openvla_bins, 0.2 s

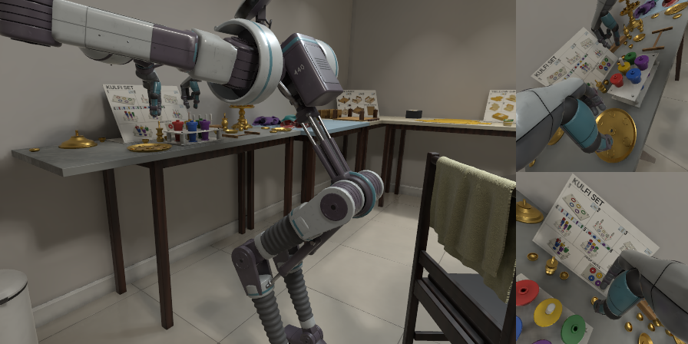R -331 -334 1595, 3 97 25, -84 -11 52, 14, tips 21 34 153, 23 82 154, 9 55 93. L -408 -240 1271, 0 97 24, 27 23 -94, 57, tips 21 -19 153, 34 -97 154, 9 -97 155. Base. Camera 1047, 0 -97 -24

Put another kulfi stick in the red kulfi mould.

124 121 165 128 129 128 30 128 128 128 128 128 128 128 128 128 128 128 128 128 128 128 122 128 128 128 128 128 128 128 128 128 128 128 128
